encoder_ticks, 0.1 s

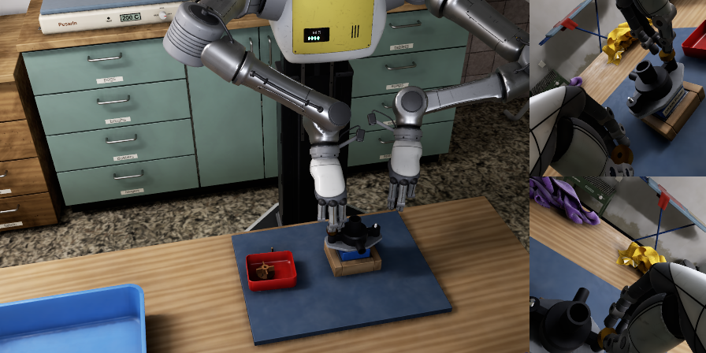R joints 92 43 -104 104 -130 61 -78, 606 -99 144, -1 -1 -100, 100 -7 -1, 6, tips 17 40 134, 26 62 135, 7 63 136, -11 43 71. L joints 58 47 -87 127 20 -74 88, 537 68 126, 0 0 -100, -96 28 0, 17, tips 16 -33 134, 26 -66 135, 7 -66 135, -11 -47 60. Torso joints 741. Base. Camera 1642 -366 1061, -80 9 -59, 13 99 -3
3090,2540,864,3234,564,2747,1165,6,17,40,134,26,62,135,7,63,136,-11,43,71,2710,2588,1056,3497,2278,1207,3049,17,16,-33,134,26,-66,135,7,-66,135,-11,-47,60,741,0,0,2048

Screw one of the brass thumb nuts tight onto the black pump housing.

3127,2594,782,3222,574,2453,888,6,17,39,134,26,62,135,7,62,136,-11,43,71,2710,2588,1056,3497,2278,1208,3049,2,8,-61,123,23,-50,129,6,-55,130,-11,-47,60,741,0,0,2048
